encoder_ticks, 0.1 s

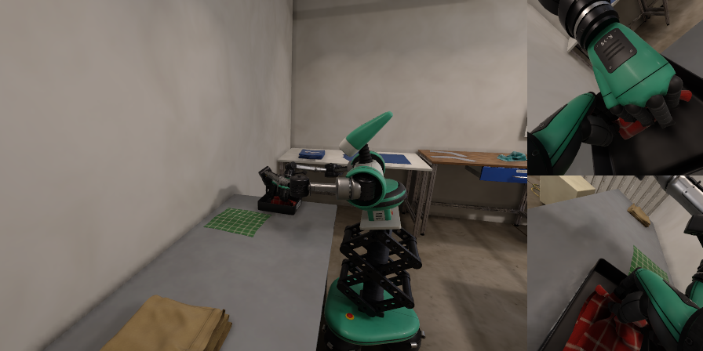R joints 79 35 -62 93 96 -73 -40, 523 -23 61, 0 4 -100, 0 100 4, 0, tips 15 40 123, 16 56 126, 3 55 124, -13 51 123, -27 51 109. L joints 102 16 -90 57 116 -65 -52, 619 -24 61, 0 2 -100, -5 100 2, 0, tips 12 -47 121, 18 -59 126, 4 -52 123, -12 -50 121, -28 -52 110. Torso joints 165. Base. Camera 41 1440 681, 38 -88 -29, -92 -40 -1
2949,2444,1341,3101,3138,1217,1590,0,15,40,123,16,56,126,3,55,124,-13,51,123,-27,51,109,3204,2228,1021,2701,3372,1312,1456,0,12,-47,121,18,-59,126,4,-52,123,-12,-50,121,-28,-52,110,165,0,0,2048

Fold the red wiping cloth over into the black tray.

2938,2422,1329,3094,3116,1236,1597,0,19,69,108,20,37,117,4,47,121,-12,50,122,-27,51,109,3188,2256,1023,2720,3366,1318,1442,0,19,-70,109,19,-37,117,5,-47,121,-13,-50,121,-28,-52,110,165,0,0,2048
